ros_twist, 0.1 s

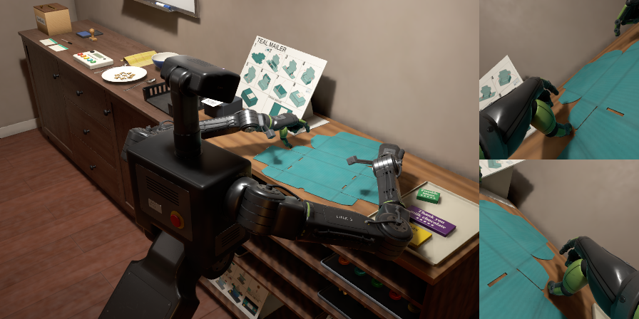R 688 -201 34, 52 20 -83, 77 31 56, 43, tips 13 8 123, 15 89 124, 6 44 75, -10 40 66, -21 39 60. L 655 124 37, 52 -21 -83, -77 31 -56, 47, tips 15 -5 123, 15 -90 124, 6 -44 74, -10 -40 66, -21 -39 60. Base. Camera -675 -811 878, 64 59 -50, 68 -74 -1

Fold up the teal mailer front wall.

right_twist: {linear: {x: 0.000, y: 0.000, z: 0.000}, angular: {x: 0.00, y: 0.00, z: 0.00}}
right_gripper: {position: 0.050}
right_thumb: {thumb_x: 0.010, thumb_y: -0.018, thumb_z: -0.001}
right_index: {index_x: 0.000, index_y: 0.000, index_z: 0.000}
right_middle: {middle_x: 0.000, middle_y: 0.000, middle_z: 0.000}
right_ring: {ring_x: 0.000, ring_y: 0.000, ring_z: 0.000}
right_little: {little_x: 0.000, little_y: 0.000, little_z: 0.000}
left_twist: {linear: {x: 0.000, y: 0.000, z: 0.000}, angular: {x: 0.00, y: 0.00, z: 0.00}}
left_gripper: {position: 0.047}
left_thumb: {thumb_x: 0.000, thumb_y: 0.000, thumb_z: 0.000}
left_index: {index_x: 0.000, index_y: 0.000, index_z: 0.000}
left_middle: {middle_x: 0.000, middle_y: 0.000, middle_z: 0.000}
left_ring: {ring_x: 0.000, ring_y: 0.000, ring_z: 0.000}
left_little: {little_x: 0.000, little_y: 0.000, little_z: 0.000}
cmd_vel: {linear: {x: 0.000, y: 0.000}, angular: {z: 0.00}}
